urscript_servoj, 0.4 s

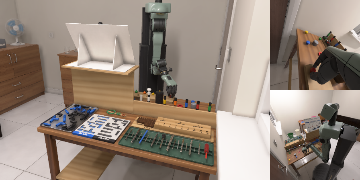R joints 6 -12 130 17 -85 -26, 455 37 29, 0 0 -100, 92 39 0, 5, tips 19 39 148, 21 74 150, 8 53 82, -13 48 73. Torso joints 610. Base. Camera 1927 -451 642, -93 13 -35, 13 99 2
servoj([0.1080, -0.2111, 2.2744, 0.2996, -1.4841, -0.4484])
rq_move(243)
set_thumb([0.019, 0.039, 0.148])
set_index([0.021, 0.074, 0.150])
set_middle([0.008, 0.053, 0.082])
set_ring([-0.013, 0.048, 0.073])
set_torso([0.610])
set_base([0.000, 0.000, 0.0000])

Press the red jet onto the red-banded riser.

servoj([0.1087, -0.2024, 2.2902, 0.2996, -1.5072, -0.4418])
rq_move(255)
set_thumb([0.020, 0.050, 0.145])
set_index([0.022, 0.064, 0.147])
set_middle([0.009, 0.053, 0.077])
set_ring([-0.013, 0.050, 0.068])
set_base([0.000, 0.000, 0.0005])
